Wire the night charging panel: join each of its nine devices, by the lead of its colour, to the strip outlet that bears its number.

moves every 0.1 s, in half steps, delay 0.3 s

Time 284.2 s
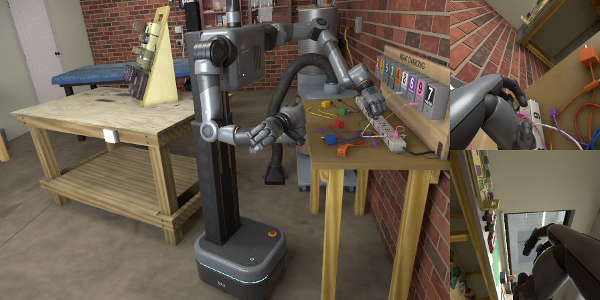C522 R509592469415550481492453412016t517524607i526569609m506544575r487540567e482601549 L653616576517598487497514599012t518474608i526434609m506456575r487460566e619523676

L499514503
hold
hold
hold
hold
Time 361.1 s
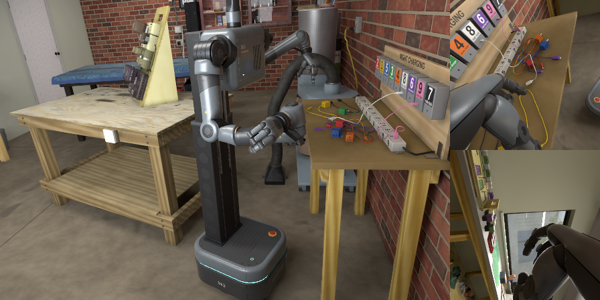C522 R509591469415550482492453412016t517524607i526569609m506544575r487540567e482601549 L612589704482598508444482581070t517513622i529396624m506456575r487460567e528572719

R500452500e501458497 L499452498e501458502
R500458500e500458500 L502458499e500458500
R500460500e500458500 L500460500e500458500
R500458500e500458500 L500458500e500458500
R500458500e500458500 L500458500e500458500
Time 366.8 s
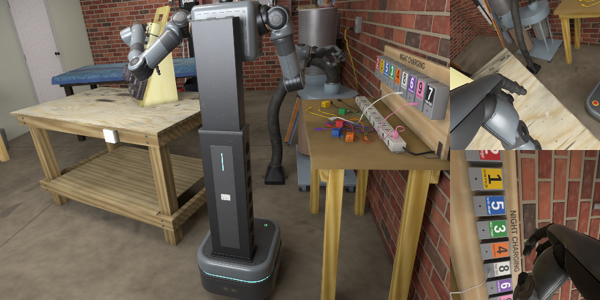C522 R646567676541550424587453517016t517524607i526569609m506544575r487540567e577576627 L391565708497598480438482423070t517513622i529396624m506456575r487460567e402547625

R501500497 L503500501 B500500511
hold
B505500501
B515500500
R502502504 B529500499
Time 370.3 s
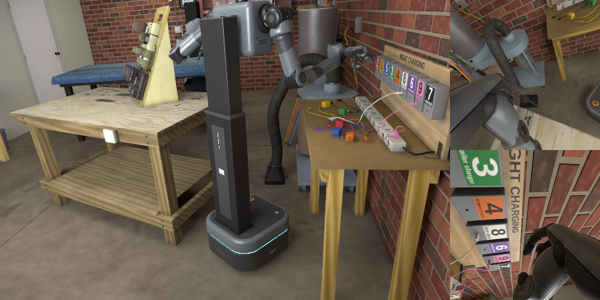C522 R665567642493550414582453466016t517524607i526569609m506544575r487540567e581576640 L471565809486598485406482470070t517513622i529396624m506456575r487460567e432547733

hold
hold
hold
R496506502505500497500t500501500i500499500
R491512504511500495500t500502500i500498500r500500499
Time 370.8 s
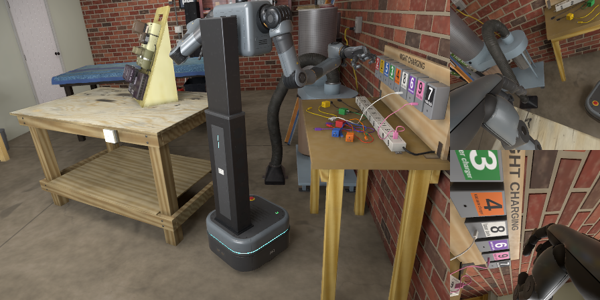C522 R665567641492550414581453466016t517524607i526569609m506544575r487540567e580576639 L471565810486598485406482470070t517513622i529396624m506456575r487460567e433547734

R484520508521498492500t500501500i500499500r500500499
R476530510530498488500r500500499
R467544514540500483500r500500501
R460552517550502480500r500500501
R456558519557504479500
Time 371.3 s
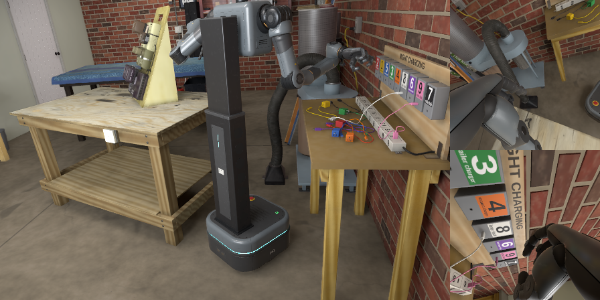C522 R662571643496560420580454461014t517525607i526568609m506544575r487540566e577577640 L471565810486598485406482470070t517513622i529396624m506456575r487460567e433547734

R456562519557506479500e424500495
R455564517557508481500e437494466
R457564516559512485500e445490446
R457566516560516486500e450486442
R457566516559518489500e447482441
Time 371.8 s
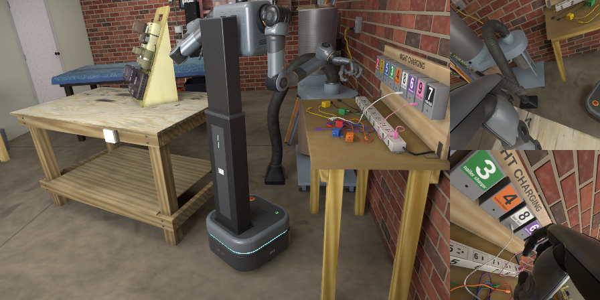C522 R652587649508590457570464438014t517525607i526568609m506544575r487540567e559579642 L471565810486598485406482470070t517513622i529396624m506456575r487460567e433547734

R455566517558520492500e450476442
R455568517557522495500e452472441
R459568516555522498500e455472448
R463568516551522500500e462472454
R470568512545520501500e476474456
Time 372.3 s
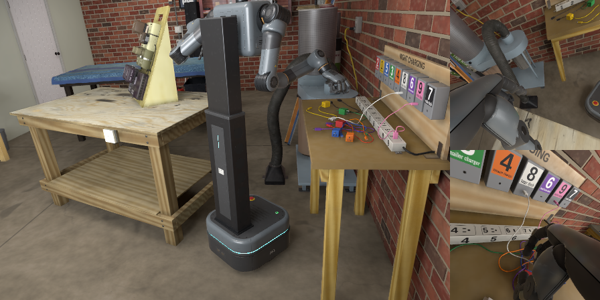C522 R640606655516598508555498416014t517525607i526568609m506544575r487540567e544574627 L471565810486598485406482470070t517513622i529396624m506456575r487460567e433547734

R479564508534516501500e493476457
R489554505523512502500e505484464
R496542502514508502500e505492482
R500530500508504503500
R502518499
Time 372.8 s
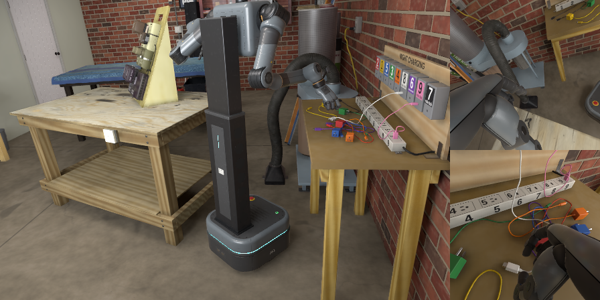C522 R632623660521588542539532414014t517525607i526568609m506544575r487540567e536567614 L471565810486598485406482470070t517513622i529396624m506456575r487460567e433547734

R502508499
R500502500
hold
hold
R500504500496500497500
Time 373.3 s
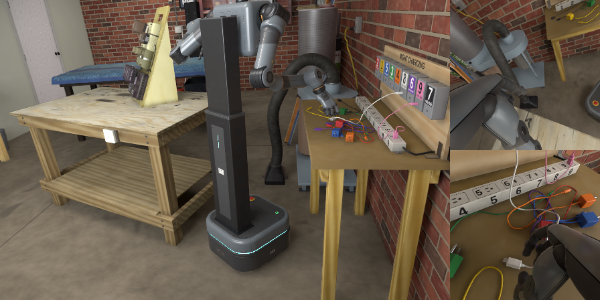C522 R632629660521586546536537415014t517525607i526568609m506544575r487540567e537566612 L471565810486598485406482470070t517513622i529396624m506456575r487460567e433547734

R500508500493502495500
R500516500485506492500
R500522500480508490500e514510506
R500526500479508488500e521510503
R499528498479506488500e523508502
R500526500485504492500e520508504
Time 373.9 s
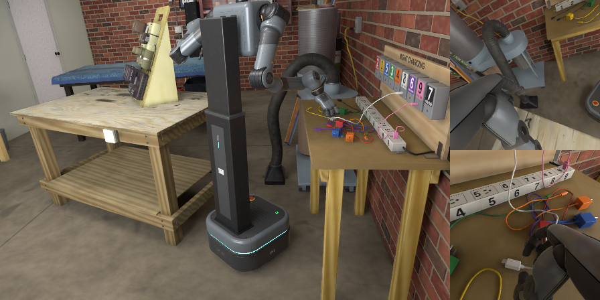C522 R632632660526588538535528411014t517525607i526568609m506544575r487540567e537567614 L471565810486598485406482470070t517513622i529396624m506456575r487460567e433547734

R500522500491502495500
R500518500496502497500
R499516498
R499512498
R499510498
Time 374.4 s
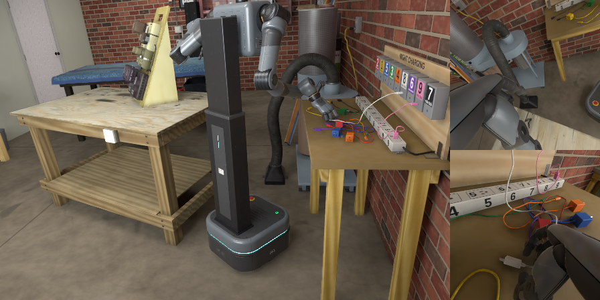C522 R633639659535590524533512406014t517525607i526568609m506544575r487540567e542570615 L471565810486598485406482470070t517513622i529396624m506456575r487460567e433547734

hold
hold
R500500500500500500500
hold
hold
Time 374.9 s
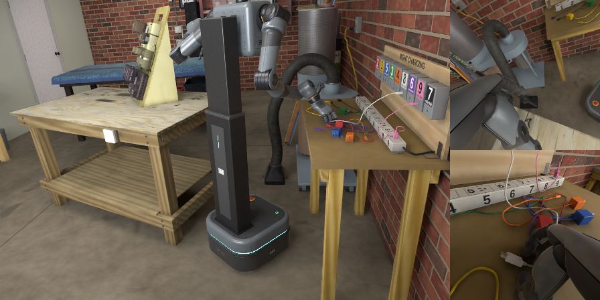C522 R633641659535590524533512406014t517525607i526568609m506544575r487540567e542570616 L471565810486598485406482470070t517513622i529396624m506456575r487460567e433547734

hold
hold
hold
R500502500t500504500i500496500
R500504500t500505500i500495500
R500506500
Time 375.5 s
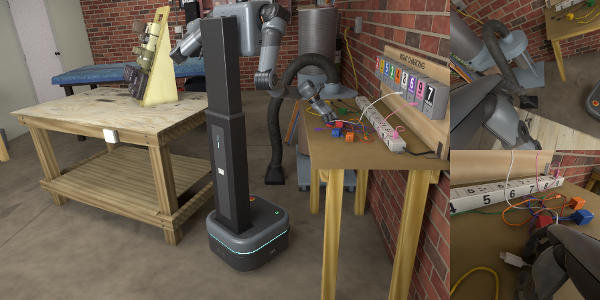C522 R633641659535591524533512406014t517525607i526568609m506544575r487540567e543570616 L471565810486598485406482470070t517513622i529396624m506456575r487460567e433547734

Ri500496500
R498508501i500496501
Rt500501500i500496501
Rt500502501i500496501
Rt500503501i500496501
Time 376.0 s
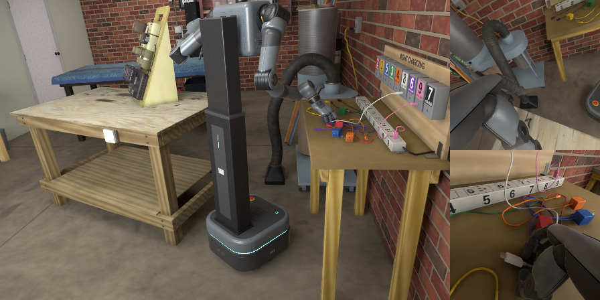C522 R633641659536590524533512406007t517530607i525563608m506544575r487540567e543570616 L471565810486598485406482470070t517513622i529396624m506456575r487460567e433547734

Rt500503500i500496500
R500508500t500503500i500495500
Rt499503500i499495500
Rt499503501
Rt499503501i500501501
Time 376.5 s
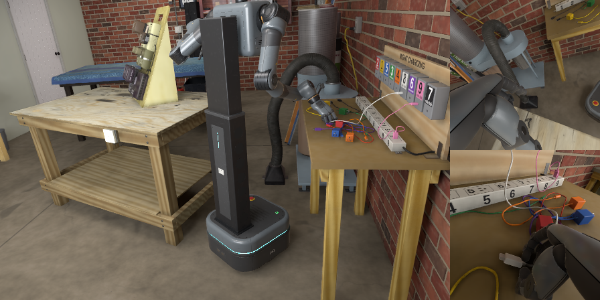C522 R633641659536590524533512406002t518532607i525557609m506544575r487540567e542570616 L471565810487598485406482470070t517513622i529396624m506456575r487460567e433547734

Rt499503501
Rt499504500i500502500
hold
Rt499504501
Rt500499501
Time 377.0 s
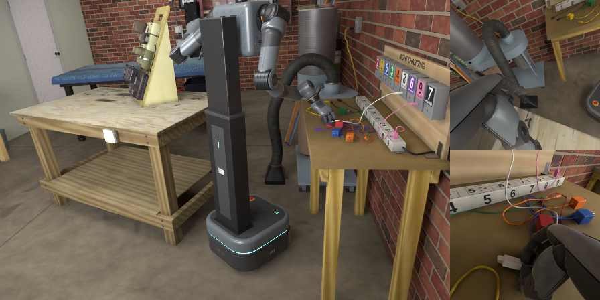C522 R632641660535590524533512406000t518535607i525554609m506544575r487540567e543570616 L471565810487598485406482470070t517513622i529396624m506456575r487460567e433547734

Rt500503499i499495498m500500498r500500498
Rt501507496i499491495m500500497r500500497
R501506497t501510495i499489493
R501502497t501509496i499491495m500500497r500500497
R501492497t500506498i499494497m500500497r500500497
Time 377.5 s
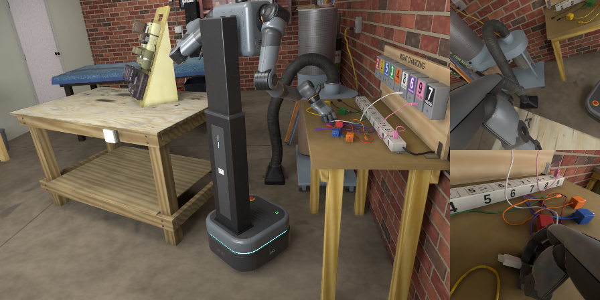C522 R633641660535590524533512406000t518537606i525553608m506544574r487540566e543570616 L471565810487598485406482470070t517513622i529396624m506456575r487460567e433547734

R499482498t500503500i500497499m500500497
R500468500498498501500t500502500m500500497r500501498
R500456500496498502500
R500446500496498500500t500503499r500501499e500494491
R502440499494498501500e501494488
